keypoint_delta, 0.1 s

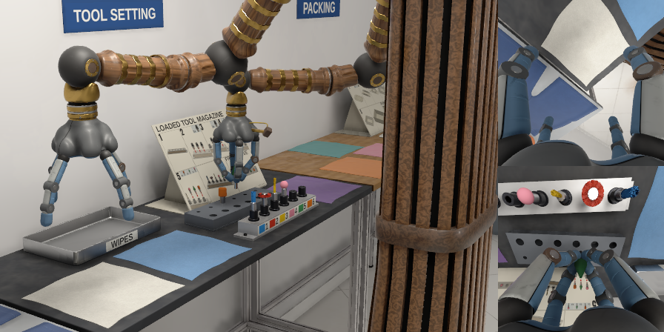R -40 513 1952, -1 100 0, -98 -1 -18, 9, tips 0 -14 179, 13 0 179, 0 15 179, -16 0 179. L -333 417 1358, 0 100 0, 55 0 84, 195, tips 0 110 179, 110 0 179, 0 -110 179, -110 0 179. Base. Camera 648, 0 24 97, 100 0 0

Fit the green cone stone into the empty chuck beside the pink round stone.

R521500510493499497511499500t500518489i473500482m500473482r525500484 L500500500500501500500500500 B500500500
